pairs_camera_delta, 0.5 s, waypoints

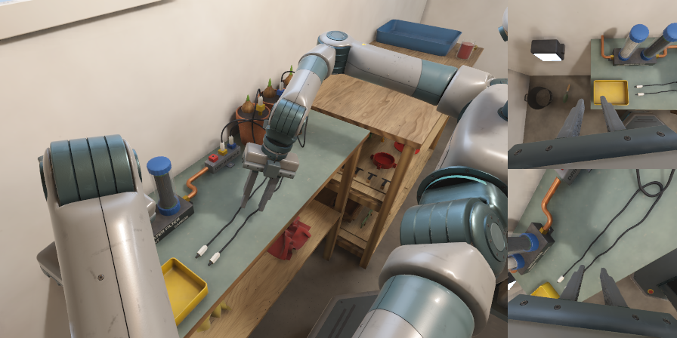R -3 92 845, -30 79 53, 95 21 22, 38. L -217 167 485, -27 62 74, 50 -56 66, 39. Base. Camera 691, 0 -76 -65

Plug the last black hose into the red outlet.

R: position x=-87 y=+48 z=-53 rotation rx=-31.9 ry=+19.3 rz=+9.5 | L: position x=+0 y=+0 z=+0 | base forward=+0 left=+0 turn_left=+0.0
